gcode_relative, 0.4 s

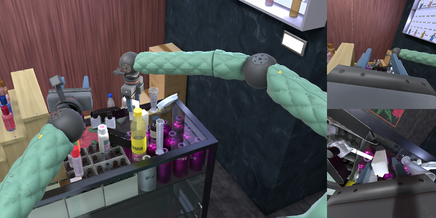R 1005 104 80, 4 -4 -100, 64 -77 6, 57. L 751 384 408, 94 -34 1, -34 -94 0, 56. Base. Camera -106 534 916, 72 -37 -59, -45 -89 2

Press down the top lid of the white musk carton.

T1 G91 G1 X-0.8 Y0.2 Z1.3 A0.2 B0.0 C0.0 S57.2
T2 G91 G1 X-0.6 Y-0.1 Z0.5
